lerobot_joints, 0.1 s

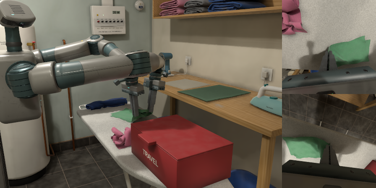R joints 98 21 -102 74 -73 90 42, 671 -128 939, -18 -2 -98, 15 -99 -1, 3. L joints 104 -3 -108 86 -81 75 -80, 584 -123 930, 11 3 -99, -23 97 1, 4. Torso joints 666. Base. Camera 38 -1261 1369, 44 86 -25, 89 -46 -2
{"right_j1.pos": 98.2, "right_j2.pos": 21.0, "right_j3.pos": -102.5, "right_j4.pos": 74.0, "right_j5.pos": -73.0, "right_j6.pos": 90.3, "right_j7.pos": 42.3, "right_grip.pos": 2, "left_j1.pos": 104.4, "left_j2.pos": -2.6, "left_j3.pos": -107.6, "left_j4.pos": 86.4, "left_j5.pos": -81.0, "left_j6.pos": 74.7, "left_j7.pos": -80.2, "left_grip.pos": 3, "t1.pos": 665.5, "forward.pos": 0.0, "left.pos": 0.0, "turn_left.pos": 0.0}

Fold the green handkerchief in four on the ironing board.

{"right_j1.pos": 98.6, "right_j2.pos": 21.1, "right_j3.pos": -102.6, "right_j4.pos": 74.5, "right_j5.pos": -73.0, "right_j6.pos": 90.4, "right_j7.pos": 42.3, "right_grip.pos": 3, "left_j1.pos": 104.9, "left_j2.pos": -2.0, "left_j3.pos": -107.3, "left_j4.pos": 87.7, "left_j5.pos": -81.1, "left_j6.pos": 74.5, "left_j7.pos": -80.1, "left_grip.pos": 2, "t1.pos": 665.4, "forward.pos": 0.0, "left.pos": 0.1, "turn_left.pos": 0.0}
